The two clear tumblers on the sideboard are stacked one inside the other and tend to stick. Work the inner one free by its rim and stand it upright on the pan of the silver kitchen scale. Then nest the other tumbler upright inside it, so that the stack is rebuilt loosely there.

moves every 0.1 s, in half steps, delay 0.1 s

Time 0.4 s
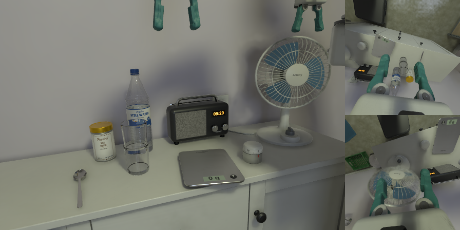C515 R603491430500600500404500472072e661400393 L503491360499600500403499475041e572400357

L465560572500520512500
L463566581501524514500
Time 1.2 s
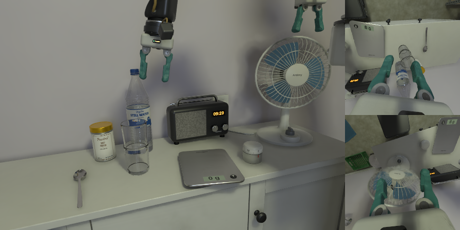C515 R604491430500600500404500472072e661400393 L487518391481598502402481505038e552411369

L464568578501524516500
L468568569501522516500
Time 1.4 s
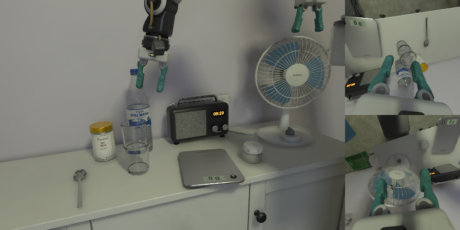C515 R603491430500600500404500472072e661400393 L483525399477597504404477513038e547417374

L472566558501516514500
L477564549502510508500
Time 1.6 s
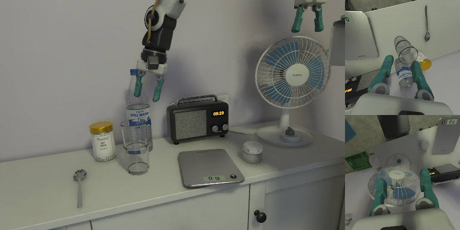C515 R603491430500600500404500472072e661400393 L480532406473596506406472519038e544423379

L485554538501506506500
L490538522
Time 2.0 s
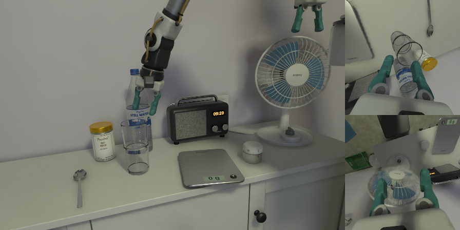C515 R603491430500600500404500472072e661400392 L477542412470595507408469523038e539433385

hold
hold
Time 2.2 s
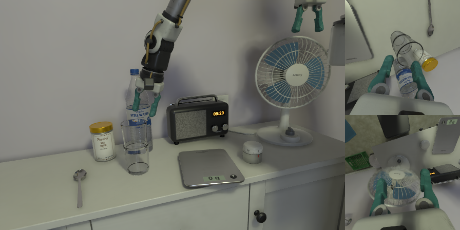C515 R604491430500600500404500472072e661400392 L477543413470595507408469523038e539434386

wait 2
L504496497
L504494497
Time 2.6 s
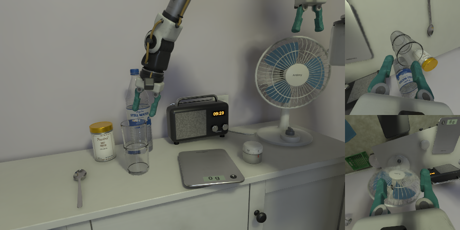C515 R603491430500600500404500472072e661400393 L476543413470595507408469523038e539434386

hold
hold
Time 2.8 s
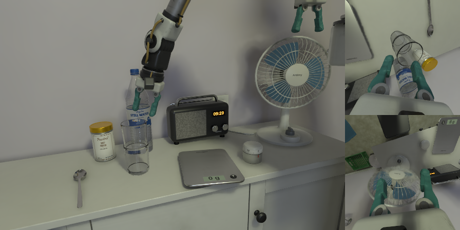C515 R603491430500600500404500472072e661400393 L477542412470595507408469523038e539434386

hold
L502508500
L502520500
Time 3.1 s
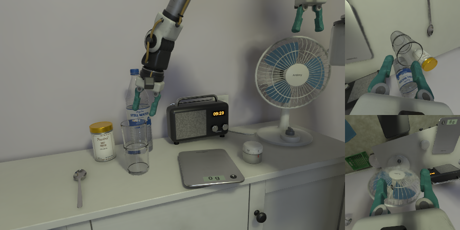C515 R604491430500600500404500472072e661400393 L477542412470595507408469523038e539434385

L502538500
L504552499
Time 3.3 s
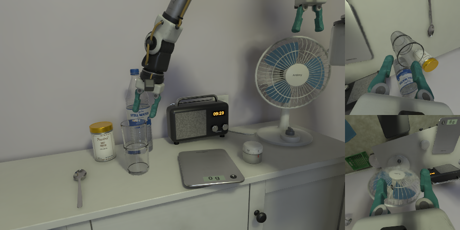C515 R604491430500600500404500472072e661400393 L477544413470595507408469523038e538435386

L504558499
L504552499
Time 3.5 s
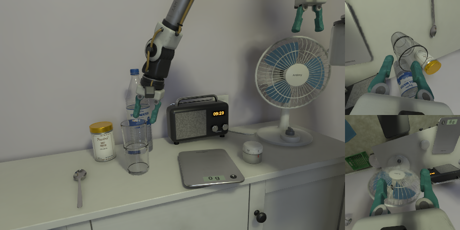C515 R603491430500600500404500472072e661400393 L477550413470595507408469523038e537439387

L502536500
L502522500
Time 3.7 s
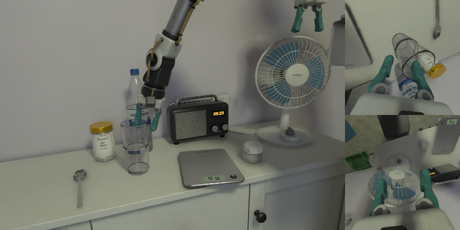C515 R603491430500600500404500472072e661400393 L477556413470595507408469523038e536444388

L504510499
hold
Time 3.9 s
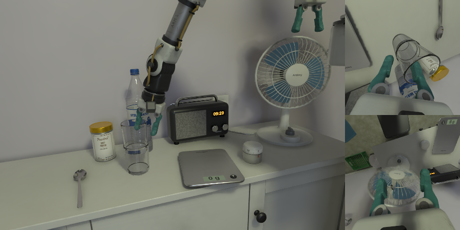C515 R603491430500600500404500472072e661400392 L477558413470595507408469523038e535446388

hold
L502496498500500500462
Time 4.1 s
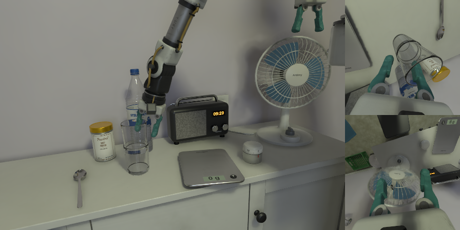C515 R604491430500600500404500472072e661400392 L477559413470595507408469523038e535447389

hold
hold
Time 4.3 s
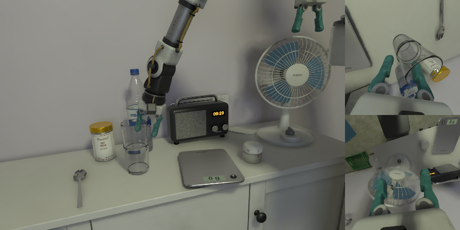C515 R604491430500600500404500472072e661400393 L477559413470595507408469523038e535446389

hold
hold
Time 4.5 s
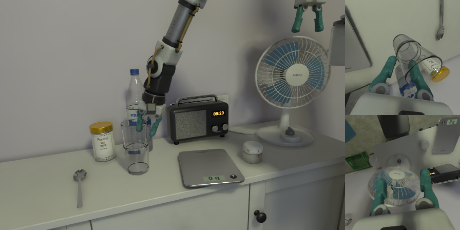C515 R603491430500600500404500472072e661400393 L477559413470595507408469523014e535446388

hold
hold
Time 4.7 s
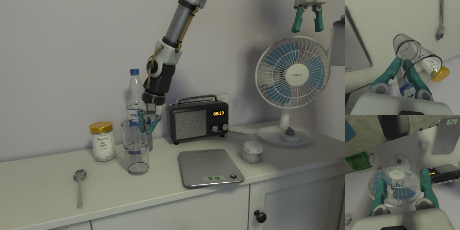C515 R603491430500600500404500472072e661400393 L477559413470595507408469523004e535446388

hold
L504498499503500507500
L504500499505500513500
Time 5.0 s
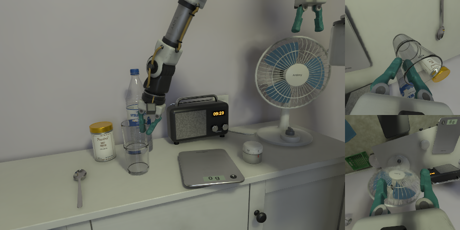C515 R603491430500600500404500472072e661400392 L477559413470595507408469523004e535446388

L506502499503500518500
L506502499503500518500
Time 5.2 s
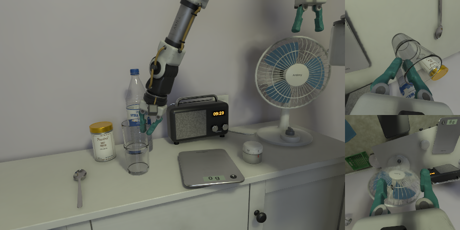C515 R604491430500600500404500472072e661400392 L477559413465593509409464522004e536446389

L504504497503500518500
L502502498503500518500
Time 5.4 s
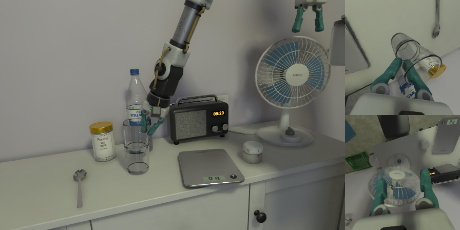C515 R604491430500600500404500472072e661400393 L478559413460591511411459522004e537446392

L502502498501500514500
L500500498500500510500
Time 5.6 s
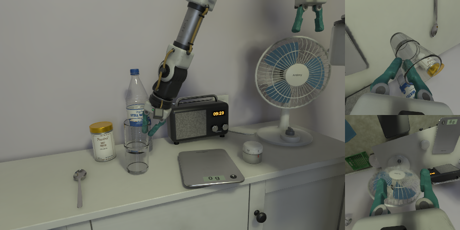C515 R604491430500600500404500472072e661400393 L478560413456589512413455521004e539446394

hold
hold
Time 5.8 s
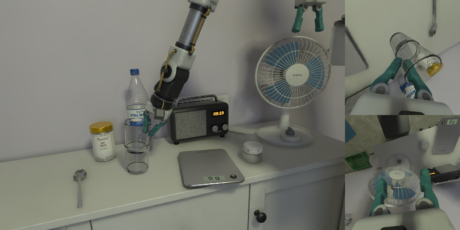C515 R604491430500600500404500472072e661400393 L478560413455588512414453522004e540446395

L497498493511498496500
L496494491519500490500
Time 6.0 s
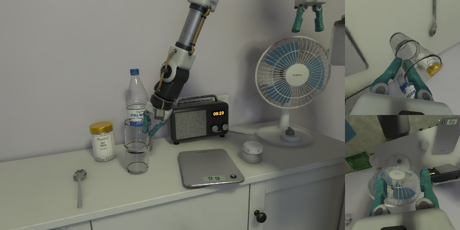C515 R604491430500600500404500472072e661400393 L478560413455589512414454521004e540446395

L497492496517500491500
L503490506505502493500
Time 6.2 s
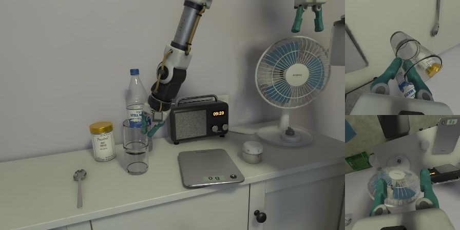C515 R603491430500600500404500472072e661400393 L477560412459589518412456518004e536445388

R506498499 L506490511489500498500
L508492509478500504500
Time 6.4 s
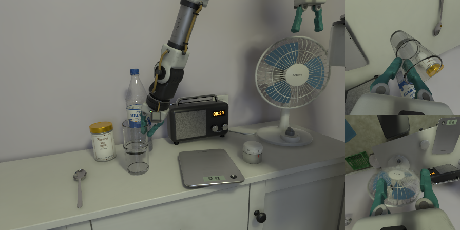C515 R603491430501600500404501472072e661400393 L477560412462590518411458518004e534445385

L505492505473500509500
L502494500473500509500
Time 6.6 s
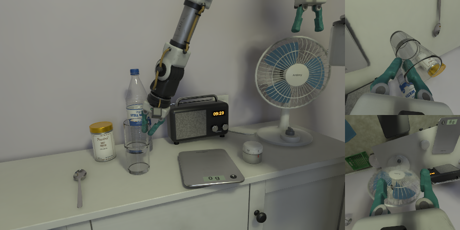C515 R604491430500600500404500472072e661400392 L478559414460591511412459522004e537445391

L498494492481500508500
L498496488
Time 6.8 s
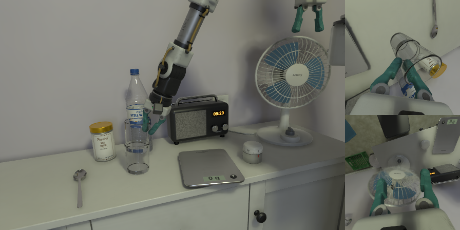C515 R604491430500600500404500472072e661400392 L478559414458591503412459526004e541446397

L500496488508500500500
L500496488522500496500
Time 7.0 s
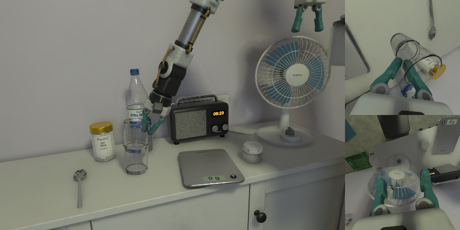C515 R603491430500600500404500472072e661400392 L478559413457590502413458526004e543447399

L501496494529500494500
L502494498529500494500
